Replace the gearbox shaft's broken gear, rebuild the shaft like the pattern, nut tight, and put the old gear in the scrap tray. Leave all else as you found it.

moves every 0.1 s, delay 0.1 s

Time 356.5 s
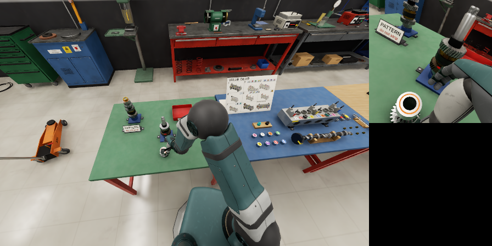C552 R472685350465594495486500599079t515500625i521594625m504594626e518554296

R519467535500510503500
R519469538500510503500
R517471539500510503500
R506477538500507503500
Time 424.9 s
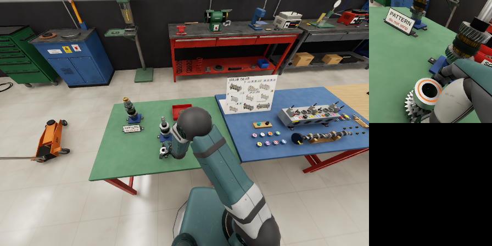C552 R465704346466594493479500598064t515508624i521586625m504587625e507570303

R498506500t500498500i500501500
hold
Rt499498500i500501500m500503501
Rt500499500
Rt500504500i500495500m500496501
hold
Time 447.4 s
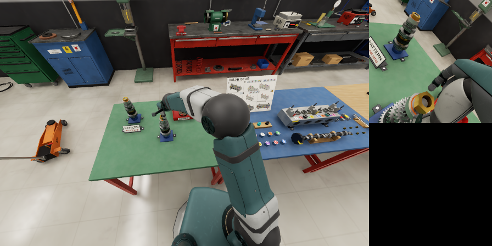C552 R465650382496600498455500589033t515514624i515580625m506543574e521552294

R500500500501497498500
R500500500
hold
R502500498
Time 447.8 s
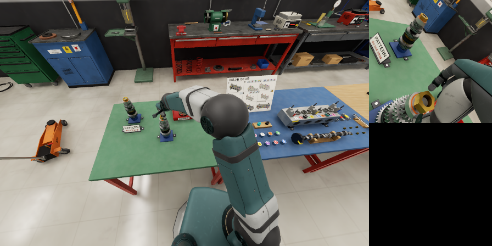C552 R465651382500600500449500586033t515514624i515580625m506544574e521552294

R516500492500502500500
R529501485500503500500
R526500482500503500500
R516501481500501500500
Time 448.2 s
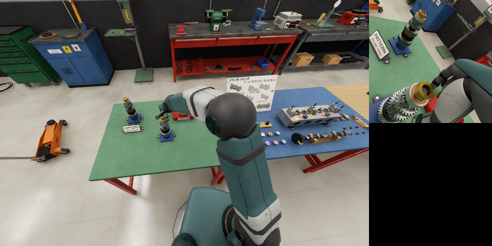C552 R471651379500600500451500587035t515514624i515584625m506544574e524549291

R500500482500498500500i501494500
R487500484500496500500
R477500490500495500500i502497500
R471501498499495499500
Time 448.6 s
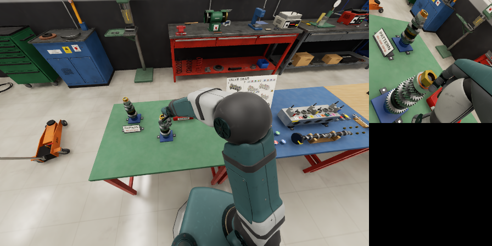C552 R473651372499600501451499587032t515513624i514576625m506544574e525545287

R475502508i501507501
R485502516i500510501
R500501518500502500500i500511501
R512500516500504501500i499509500
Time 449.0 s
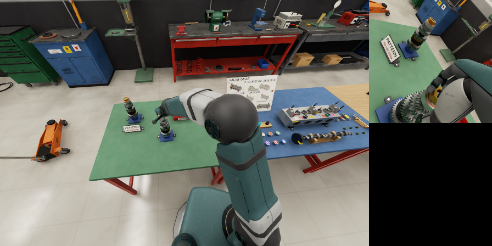C552 R465651374501600500447500585031t515513624i516576625m506544574e522548290

R522500510500505500500
R528500503500504500500
R524500493i498495500
R514500485i499492500
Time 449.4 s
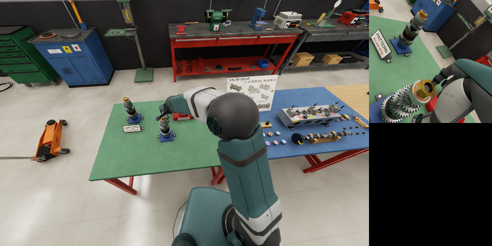C552 R473651377500600500452500588038t515514624i515589625m506544574e525547290

R499500483500499500500i500490500
R487500484500497500500i501491500
R478500490500495500500i502493500
R471501498500495499500i502500500
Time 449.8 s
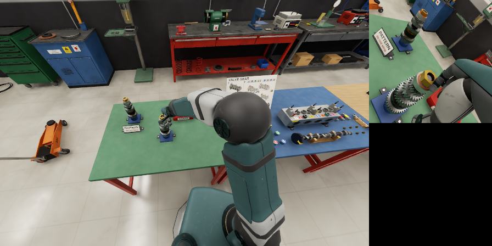C552 R473651372499600500451500587032t515513624i513577625m506544574e525545287

R474502508i501506501
R484502516i500510501
R500501518500501500500i499511501
R513500516500503500500i499509501
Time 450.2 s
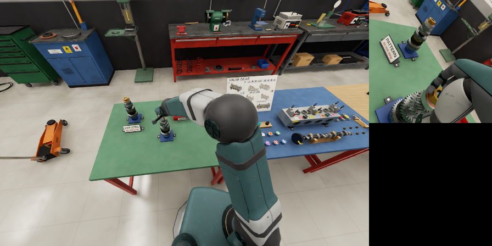C552 R465651374500600500447500585031t515514624i516575625m506544574e522548290

R523500509500505500500i499505500
R528500502500505500500i498500500
R523500493500503500500i498494500
R514500486i499491500
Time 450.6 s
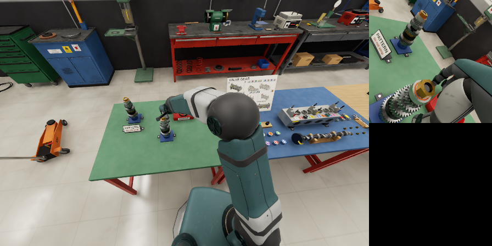C552 R473651377500600500452500588038t515513624i515589625m506544574e525547290

R500500483500499500500i501490500
R487500484500496500500i502491500
R477500491500495500500i502494500
R472500499500495500500i502500500
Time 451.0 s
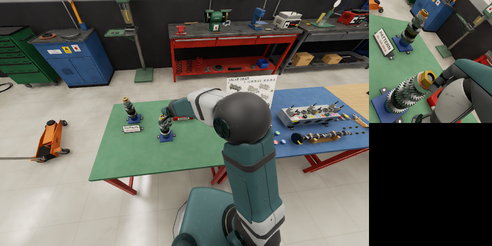C552 R472651371500600500450499586031t515513624i514575625m506543574e524546287

R476501508i501506501
R485502515i500509501
R499501518499502500500i500511501
R512500517500504500500i499509500
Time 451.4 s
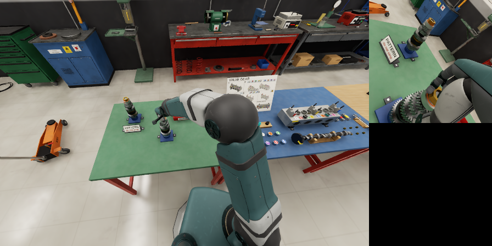C552 R464651375500600500447500585031t515514624i517575625m506544574e522549291

R522500510500504500500i498506500
R528500502500504500500
R524500493500503500500i498495500
R514500486i499492500
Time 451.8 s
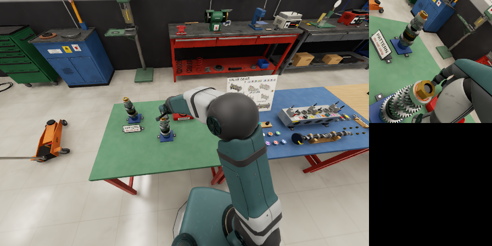C552 R471651377500600500451500587038t515514624i515590625m506544574e524548291

R500500483500499500500i500490500
R488500484500496500500i501491500
R478500490500495499500i503493500
R471500498500495499500
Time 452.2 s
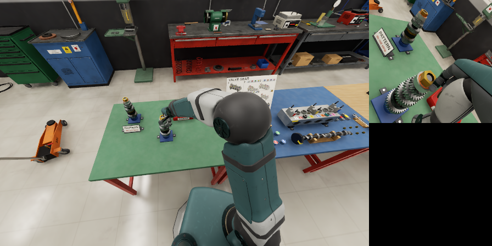C552 R473651372499600500451499587032t515513624i513578625m506544574e525545287

R475501508i501505501
R484502516i500509501
R499501518500502500500i499510501
R512500516500504500500i499509500
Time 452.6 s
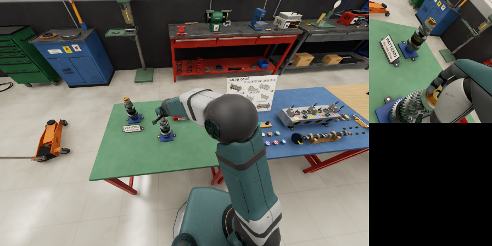C552 R464651375500600500447500585031t515514624i516575625m506544574e522549291

R522500509500505500500i498506500
R526500506500505500500
R513500510i498494500
R496500516i499491500
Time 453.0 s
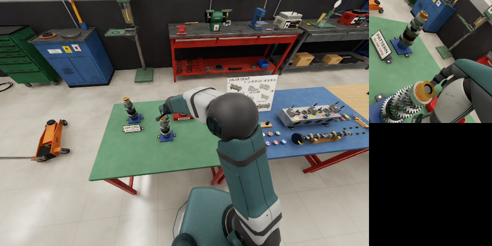C552 R471651378500600500451500587038t515514624i515590625m506544574e524548291

R483501512500498500500i500495500
R480502503500497500500
R488500498500498500500
hold
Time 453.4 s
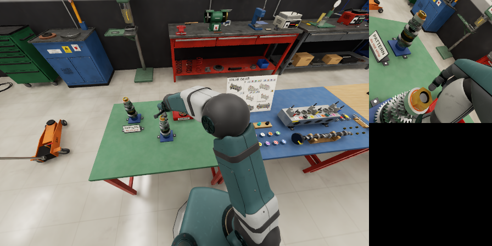C552 R466652382500600500450500587034t515513624i515581625m506544574e521552294

hold
hold
R499499499502496498500t500504500i500495500
R499500499503492495500
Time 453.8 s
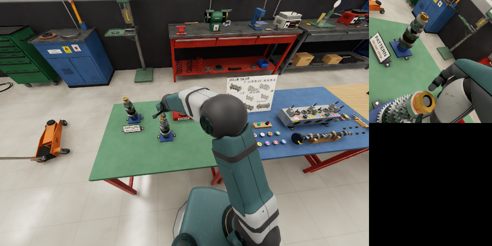C552 R465652382500600500450500586034t515513624i515580625m506544574e521552294

R500500500502494496500t500504500i500495500
R500500500t500504500i500495500
Rt500504500i500495500
Rt500504500i500495500
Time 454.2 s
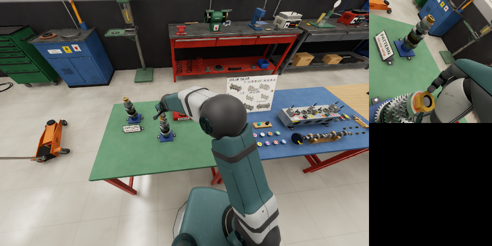C552 R465652382505600503443500582026t515518624i515575625m506544574e520552294

Rt500504500i500495500
Rt500504500i500495500
Rt500504500i500495500
Rt500505500i500495500
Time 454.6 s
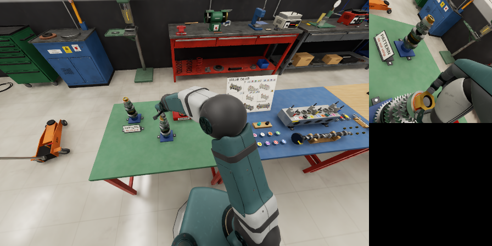C552 R465652382505600503443500582019t515522624i515569625m506544574e520552294

Rt500505499i501494499
Rt501517496i502483495m500500498
Rt503528490i505472489m500500497
Rt503531489i505469487m500500497
Rt503532488i504468486m500500497
Ri502468486m500500497
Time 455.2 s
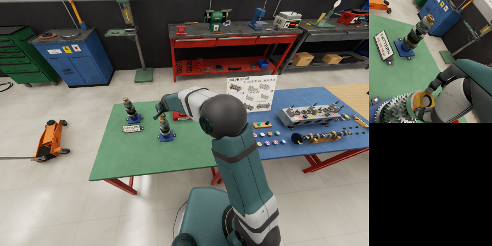C552 R465652382504600503443500582014t515526624i519566626m506544571e520552294

Rt504532488m500500497
Rm500500497
R501500500500501501500
R502500501498506504500i506469487m500500497
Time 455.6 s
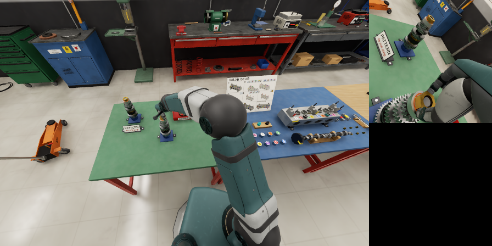C552 R465652382505600503443500582014t514525624i515566625m506544568e520552294

R502500501496511506500
R503500501495513508500t506532488m500500497
R503500501496514509500
R503500501496514509500
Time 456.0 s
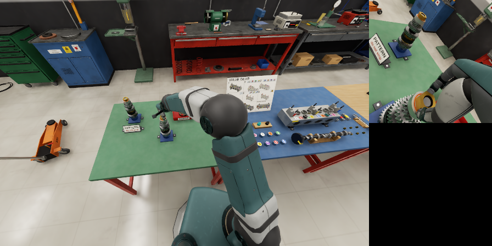C552 R465652382496600498454500589014t513526624i515566625m506544565e521552294

R503500501496514509500t508532488m500501499
R504500501497514510500
R504500501498514510500
R504500500498513511500
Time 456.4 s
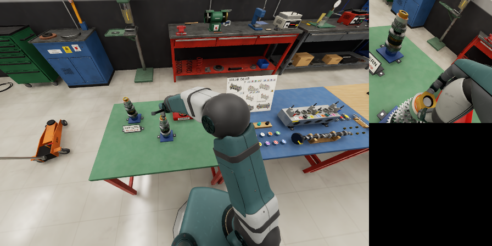C552 R465652382480598495476500597014t511526624i515566625m506545563e522551294

R504501500498513511500
R505501500498513511500t512531488
R505501500499513512500
R505501500500513512500
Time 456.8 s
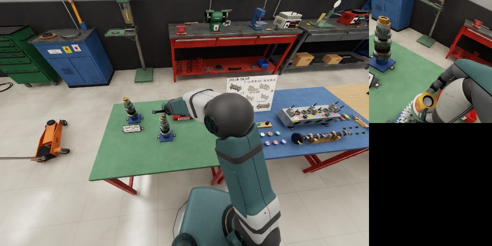C552 R465652382466594497492500600014t509527624i515567625m506545563e523550293

R505501500500512513500
R505502499501512513500
R505502499501511513500t515531489
R504502500501507508500
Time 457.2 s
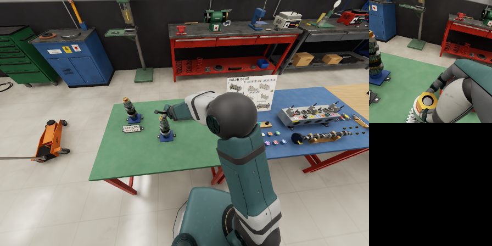C552 R465652381447585506511500599014t508528623i515568626m506545563e524549292

R504502501
Rt518529489
hold
R500500500500500500500
Rt520529489
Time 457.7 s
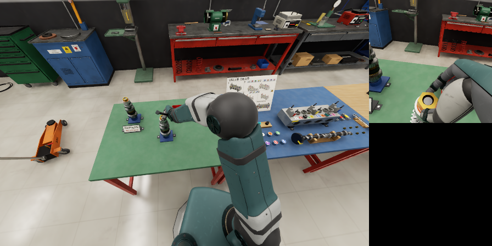C552 R465652381444582508515500599013t507528623i515568626m506545563e524549292

hold
hold
Rt516525492i505471489
Rt508510498i501487497
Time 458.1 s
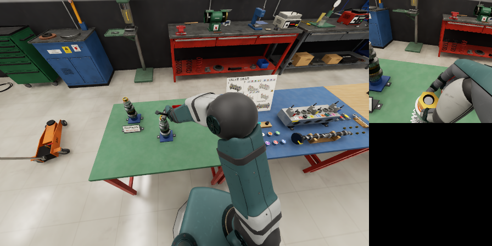C552 R464652381444582508514500599013t508529622i515569626m506545563e523549292

Rt500499500i499501500
R499499501t499497500i498503500
Rt500495500i499504500
Rt503490501i500507499m500499504
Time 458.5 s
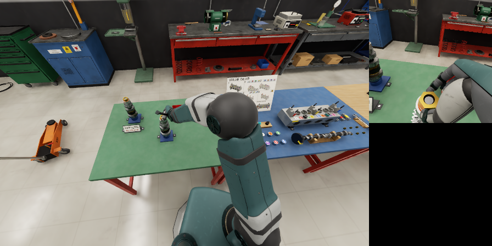C552 R465652381444582508515500599017t508526623i516572627m506545563e524549292

R502500501t505491501i499505499m500498507
Rt506495501i500502499m500499509
R501499501t504496501i500501500
R506495501500501500500t502486501i500513500m500501504
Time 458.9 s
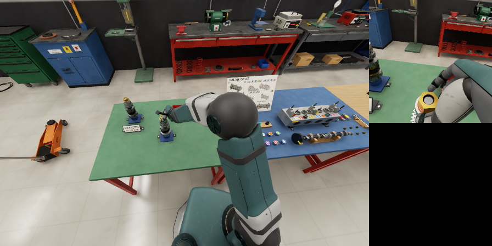C552 R465652381444582508515500599027t513518624i515577626m506543571e524549292

R512489500500502500500t501475500i500524499m500500502
R518480498500503500500t501473499i500526498m500500502
R521472497500503500500t501482498
R522468497500503500500
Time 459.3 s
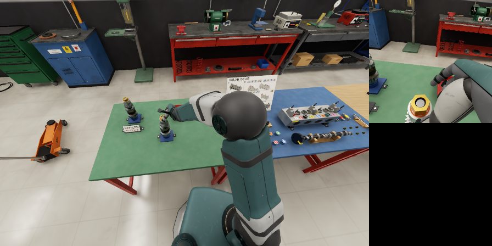C552 R471645381444582510518500598065t515493624i515602624m506543574e529544287

R521469496500503500500
R518475497500503500500
R513482498
R506490500500501500500
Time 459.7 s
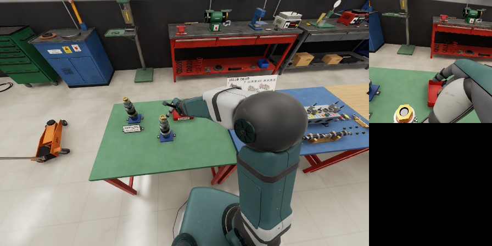C552 R478634380444582513522500598072t515488623i515606624m506543574e533540281

R502497500
hold
hold
hold
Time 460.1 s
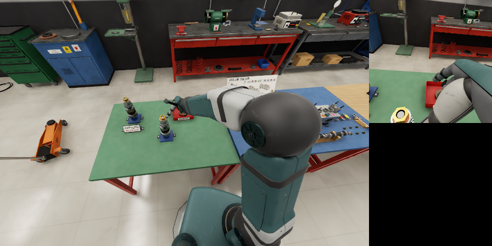C552 R480632379444582513523500597072t515488623i515606624m506543574e535539279

hold
hold
hold
hold
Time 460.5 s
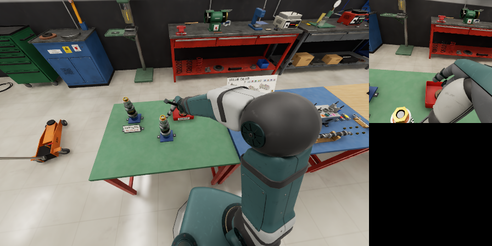C552 R480632379444582513523500597072t515488623i515606624m506543574e535539279

hold
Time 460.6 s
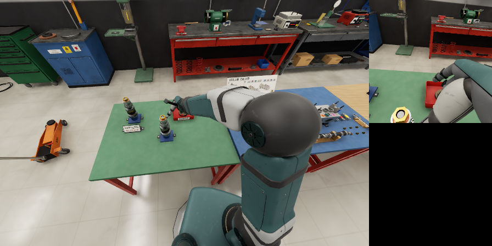C552 R480632380444582513523500597072t515488623i515606624m506543574e535539279

hold
hold
hold
hold
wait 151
done
